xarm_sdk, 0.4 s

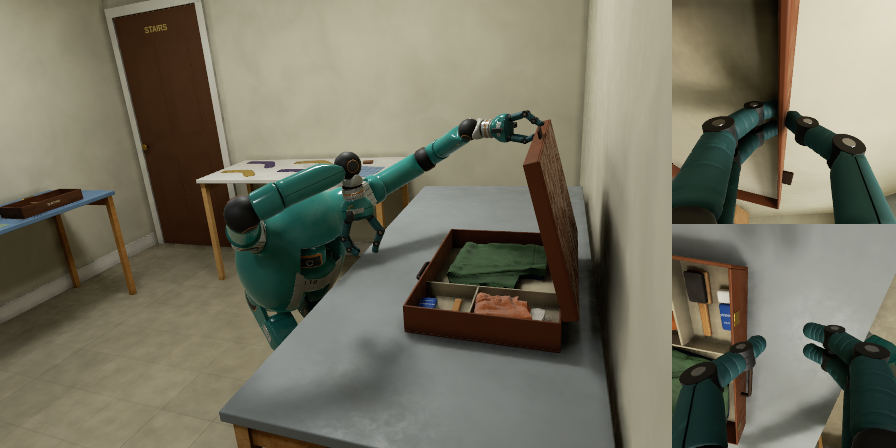R 480 -69 1011, 10 6 -99, -77 -63 -12, 36, tips 0 -26 145, 12 26 147, -12 27 147. L 635 517 1253, 99 14 5, -5 -4 100, 0, tips 0 8 145, 12 -9 146, -12 -9 147. Base. Camera 1458 -863 1506, -77 55 -31, 61 79 -10
right.set_servo_cartesian([480.4, -69.3, 1010.5, -173.2, -1.0, -51.0])
right.set_gripper_position(240)
right.move_thumb(0.0, -26.2, 145.5)
right.move_index(11.5, 26.3, 146.6)
right.move_middle(-11.5, 26.6, 146.7)
left.set_servo_cartesian([634.8, 516.7, 1253.0, 86.9, -1.8, 98.4])
left.set_gripper_position(0)
left.move_thumb(0.0, 7.8, 144.6)
left.move_index(11.5, -8.6, 146.3)
left.move_middle(-11.5, -9.5, 147.0)
base.move(0.0, 0.0, 0.0)

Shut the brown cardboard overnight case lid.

right.set_servo_cartesian([493.9, -12.8, 1077.8, -160.8, -1.4, -54.7])
right.set_gripper_position(200)
right.move_thumb(0.0, -25.2, 146.0)
right.move_index(11.5, 23.8, 146.5)
right.move_middle(-11.5, 23.6, 146.8)
left.set_servo_cartesian([600.3, 494.0, 1241.2, 84.7, -2.5, 98.2])
left.move_thumb(0.0, -14.8, 131.8)
left.move_index(11.5, 10.3, 136.9)
left.move_middle(-11.5, 12.6, 135.9)
base.move(-0.1, -0.1, 0.0)
